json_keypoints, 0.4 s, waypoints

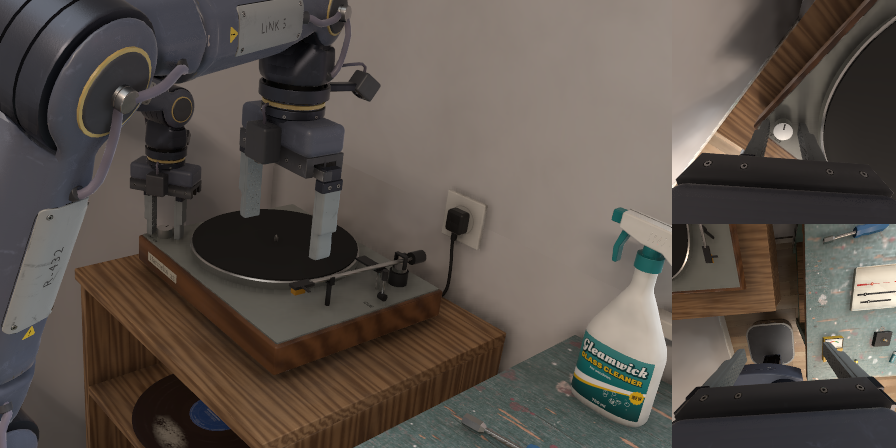R 412 -170 317, 0 0 -100, 0 -100 0, 110. L 562 339 80, 0 0 -100, 59 -81 0, 40. Camera -50 -737 633, 63 67 -39, 75 -65 10
{"right": {"points": [411.8, -170.2, 437.3, 411.6, -105.3, 317.3, 411.5, -235.3, 317.3]}, "left": {"points": [562.0, 339.2, 199.7, 579.9, 315.4, 79.7, 544.7, 363.5, 79.7]}}

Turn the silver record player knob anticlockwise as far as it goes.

{"right": {"points": [411.7, -170.2, 437.3, 411.6, -105.2, 317.3, 411.6, -235.2, 317.3]}, "left": {"points": [557.9, 340.1, 231.0, 587.6, 300.2, 111.0, 528.8, 380.6, 111.1]}}
